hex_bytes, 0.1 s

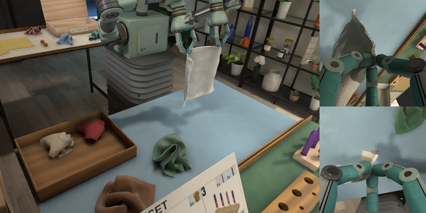R 136 373 1017, 25 91 -33, -95 29 7, 1, tips 0 -11 145, 4 5 143, -7 3 143. L 308 373 1148, 21 94 -27, 97 -17 15, 6, tips 0 12 144, 10 -2 143, -8 -6 144. Base. Camera 712, 3 54 84, 100 -6 0

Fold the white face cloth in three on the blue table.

8077FF806800800800FFF8008008008008008008008008007F97FF805800800800FFF8008008008008008008008008007F88777FD
